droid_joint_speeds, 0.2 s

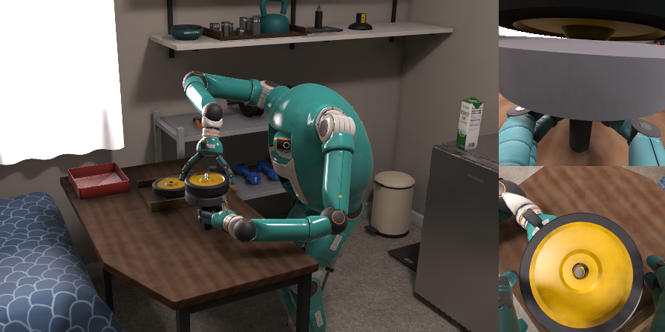R joints 123 34 -85 95 -91 60 -52, 497 124 177, 25 34 -91, 79 -61 -1, 126, tips 0 -89 136, 12 86 138, -12 87 138. L joints 36 39 -8 86 -58 70 -172, 497 133 73, 11 -99 -9, -99 -11 1, 25, tips 0 22 145, 12 -20 146, -12 -21 146. Torso joints 423. Base. Camera 1175 1773 893, -43 -84 -35, -89 45 1

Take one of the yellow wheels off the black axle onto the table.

[-0.02, -0.01, -0.02, 0.01, -0.03, -0.02, 0.02, 0.00, 0.000, 0.031, 0.019, 0.000, -0.027, 0.017, 0.000, -0.028, 0.020, 0.00, 0.00, 0.00, 0.00, 0.00, 0.00, 0.00, 0.92, 0.000, 0.000, 0.000, 0.000, 0.000, 0.000, 0.000, 0.000, 0.000, 0.000, 0.000, 0.000, 0.00]
